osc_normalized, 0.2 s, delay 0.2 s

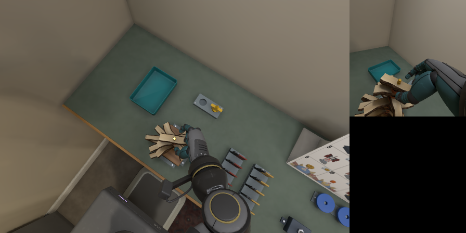R 452 70 308, -14 40 -91, 94 34 1, 23, tips 12 15 104, 13 65 105, 5 36 62. Base. Camera 415 61 729, 19 13 -97, 57 -82 0

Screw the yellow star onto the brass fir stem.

[0.013, -0.043, 0.023, 0.000, 0.000, 0.000, 0.41, 0.000, 0.000, 0.000, 0.000, 0.000, 0.000, 0.000, 0.000, 0.000, 0.000, 0.000, 0.000]
